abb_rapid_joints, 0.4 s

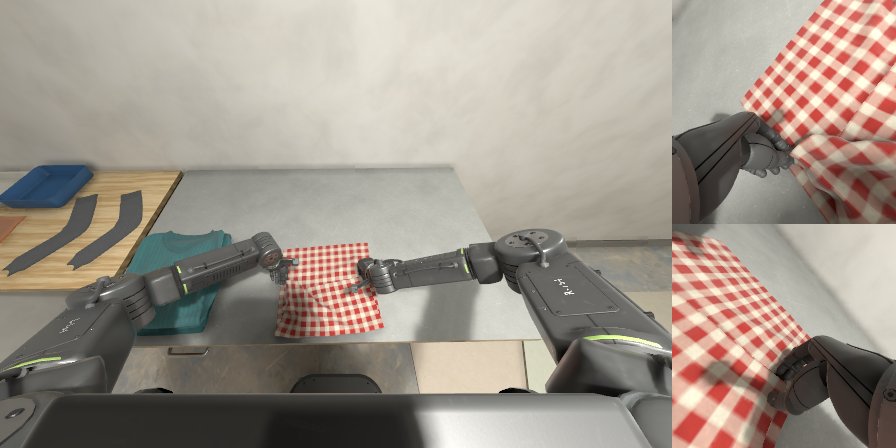R joints 63 30 -119 93 13 -48 98, 456 -93 814, -6 -1 -100, 97 22 -6, 24, tips 13 21 104, 18 57 105, 3 58 106, -11 58 102, -23 60 92. L joints 43 38 -78 86 48 -65 53, 437 174 823, -50 -1 -86, -86 0 50, 0, tips 12 -39 105, 18 -45 106, 4 -37 105, -10 -39 103, -23 -40 92. Torso joints 867. Base. Head 0 52. Camera 129 0 1530, 61 0 -79, 0 -100 0
T_ROB_R: MoveAbsJ [62.9,29.6,-119.1,92.8,13.1,-47.7,97.9], vmax, fine, tool0;
T_ROB_R: g_MoveTo 24.3;
T_ROB_R: Set_thumb [12.6,20.7,104.2];
T_ROB_R: Set_index [17.7,57.5,105.0];
T_ROB_R: Set_middle [3.4,57.8,105.6];
T_ROB_R: Set_ring [-10.6,57.7,102.4];
T_ROB_R: Set_little [-23.0,60.3,92.1];
T_ROB_L: MoveAbsJ [42.9,38.5,-78.3,86.1,48.2,-65.1,53.2], vmax, fine, tool0;
T_ROB_L: g_MoveTo 0.0;
T_ROB_L: Set_thumb [12.1,-38.6,104.7];
T_ROB_L: Set_index [18.4,-45.4,106.5];
T_ROB_L: Set_middle [4.1,-37.5,104.7];
T_ROB_L: Set_ring [-10.4,-38.6,102.6];
T_ROB_L: Set_little [-23.3,-39.8,91.9];
Set_torso [867.0];
Set_base [0.0,0.0,0.0];
Set_head [0.0,51.9];

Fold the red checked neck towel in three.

T_ROB_R: MoveAbsJ [62.8,29.3,-119.0,91.9,13.3,-47.2,97.8], vmax, fine, tool0;
T_ROB_R: g_MoveTo 14.8;
T_ROB_R: Set_thumb [12.6,25.7,104.2];
T_ROB_R: Set_index [17.7,53.5,105.0];
T_ROB_R: Set_middle [3.5,52.3,105.4];
T_ROB_R: Set_ring [-10.6,51.7,102.4];
T_ROB_R: Set_little [-23.0,55.3,92.1];
T_ROB_L: Set_thumb [17.3,-73.0,84.7];
T_ROB_L: Set_index [15.6,-22.0,95.4];
T_ROB_L: Set_middle [4.2,-28.9,99.4];
T_ROB_L: Set_ring [-10.3,-39.3,102.5];
Set_base [0.0,-0.1,0.0];
